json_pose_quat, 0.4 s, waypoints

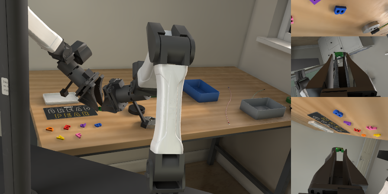R 441 -13 102, 22 88 -42, -96 13 -23, 17. L 445 15 100, 1 -82 -57, 96 -15 24, 30. Camera -518 -340 601, 90 18 -40, 25 -96 13
{"right": {"position": [0.441, -0.013, 0.102], "rotation": [0.464, -0.598, 0.592, 0.275], "gripper": 0.017}, "left": {"position": [0.445, 0.015, 0.100], "rotation": [0.375, 0.707, 0.534, -0.274], "gripper": 0.030}}

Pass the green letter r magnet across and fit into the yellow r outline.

{"right": {"position": [0.442, -0.015, 0.108], "rotation": [0.459, -0.588, 0.608, 0.271], "gripper": 0.016}, "left": {"position": [0.448, 0.030, 0.100], "rotation": [0.373, 0.707, 0.535, -0.274]}}
